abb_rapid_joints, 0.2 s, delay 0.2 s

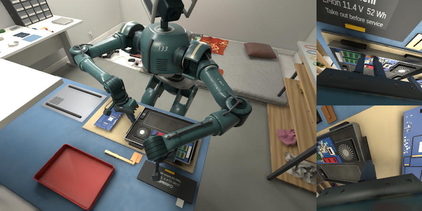R joints 91 12 -92 96 -83 70 -111, 392 86 36, -8 32 -94, 23 -92 -33, 0. L joints 89 53 -92 84 109 -107 47, 430 305 40, -44 -10 -89, 24 -97 -1, 23. Torso joints 246. Base. Camera 689 463 637, -55 -41 -73, -61 80 0
T_ROB_R: MoveAbsJ [90.6,12.3,-92.4,96.4,-82.9,69.7,-111.5], vmax, fine, tool0;
T_ROB_R: g_MoveTo 0.0;
T_ROB_L: MoveAbsJ [89.2,52.8,-91.8,83.6,108.8,-106.6,47.1], vmax, fine, tool0;
T_ROB_L: g_MoveTo 23.2;
Set_torso [246.3];
Set_base [0.0,0.0,0.0];

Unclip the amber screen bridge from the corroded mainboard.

T_ROB_R: MoveAbsJ [90.3,11.8,-92.3,96.2,-83.0,68.8,-111.4], vmax, fine, tool0;
T_ROB_R: g_MoveTo 0.3;
T_ROB_L: MoveAbsJ [89.4,53.0,-91.6,83.6,109.0,-106.9,46.9], vmax, fine, tool0;
T_ROB_L: g_MoveTo 0.0;
Set_base [-0.1,0.0,0.0];
